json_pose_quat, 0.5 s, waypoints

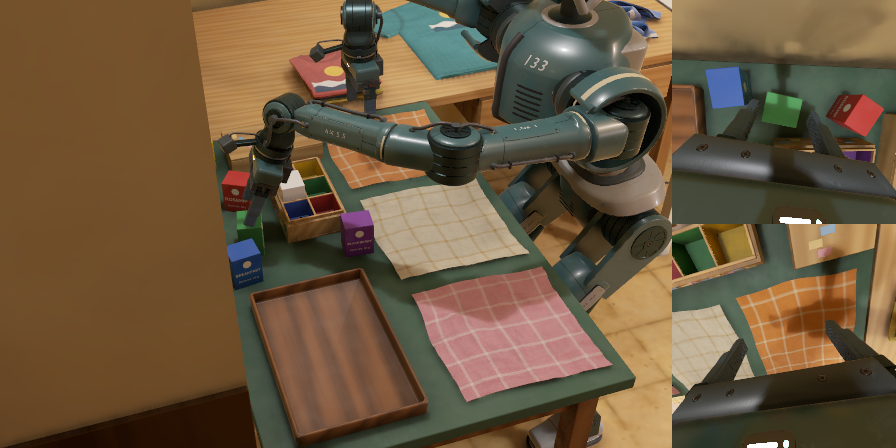R 382 -167 133, 0 0 -100, 0 -100 0, 110. L 661 34 98, 37 -6 -93, -18 -98 -1, 68. Base. Camera 834 1271 1062, -20 -75 -63, -96 29 -3
{"right": {"position": [0.382, -0.167, 0.133], "rotation": [0.000, -1.000, 0.000, 0.000], "gripper": 0.110}, "left": {"position": [0.661, 0.034, 0.098], "rotation": [0.015, 0.977, -0.090, 0.192], "gripper": 0.068}, "base": [0.000, 0.000, 0.000]}

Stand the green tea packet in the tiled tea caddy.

{"left": {"position": [0.662, 0.035, 0.062], "rotation": [0.017, 0.976, -0.090, 0.197]}}
